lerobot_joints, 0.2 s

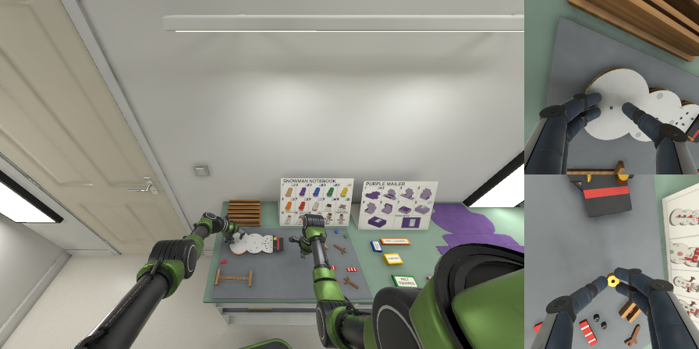R joints 14 6 84 6 -112 9, 492 -313 937, 30 -7 -95, 88 -37 30, 9, tips 0 -14 145, 12 12 146, -12 12 146. L joints -10 45 10 61 -62 66, 628 14 909, 1 -21 -98, 2 -98 21, 28, tips 0 23 145, 12 -22 147, -12 -22 147. Torso joints 838. Base. Camera 115 -19 1849, 72 -16 -68, -21 -98 0
{"right_j1.pos": 14.2, "right_j2.pos": 5.9, "right_j3.pos": 83.9, "right_j4.pos": 6.0, "right_j5.pos": -111.6, "right_j6.pos": 8.6, "right_grip.pos": 7, "right_thumb_x.pos": 0.0, "right_thumb_y.pos": -13.6, "right_thumb_z.pos": 145.3, "right_index_x.pos": 11.5, "right_index_y.pos": 11.9, "right_index_z.pos": 146.3, "right_middle_x.pos": -11.5, "right_middle_y.pos": 12.1, "right_middle_z.pos": 146.5, "left_j1.pos": -9.5, "left_j2.pos": 44.9, "left_j3.pos": 10.2, "left_j4.pos": 61.5, "left_j5.pos": -61.6, "left_j6.pos": 66.0, "left_grip.pos": 22, "left_thumb_x.pos": 0.0, "left_thumb_y.pos": 23.1, "left_thumb_z.pos": 145.1, "left_index_x.pos": 11.5, "left_index_y.pos": -21.8, "left_index_z.pos": 146.5, "left_middle_x.pos": -11.5, "left_middle_y.pos": -21.9, "left_middle_z.pos": 146.6, "t1.pos": 837.6, "forward.pos": 0.0, "left.pos": 0.0, "turn_left.pos": 0.0}

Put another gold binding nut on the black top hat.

{"right_j1.pos": 6.0, "right_j2.pos": 6.7, "right_j3.pos": 82.8, "right_j4.pos": -12.8, "right_j5.pos": -111.1, "right_j6.pos": -17.4, "right_grip.pos": 0, "right_thumb_x.pos": 0.0, "right_thumb_y.pos": -4.6, "right_thumb_z.pos": 142.0, "right_index_x.pos": 11.5, "right_index_y.pos": 6.4, "right_index_z.pos": 144.2, "right_middle_x.pos": -11.5, "right_middle_y.pos": 4.9, "right_middle_z.pos": 143.9, "left_j1.pos": -9.5, "left_j2.pos": 43.8, "left_j3.pos": 11.9, "left_j4.pos": 61.4, "left_j5.pos": -62.0, "left_j6.pos": 66.6, "left_grip.pos": 24, "left_thumb_x.pos": 0.0, "left_thumb_y.pos": 23.3, "left_thumb_z.pos": 145.0, "left_index_x.pos": 11.5, "left_index_y.pos": -22.1, "left_index_z.pos": 147.0, "left_middle_x.pos": -11.5, "left_middle_y.pos": -25.3, "left_middle_z.pos": 147.6, "t1.pos": 837.4, "forward.pos": 0.0, "left.pos": -0.1, "turn_left.pos": 0.0}
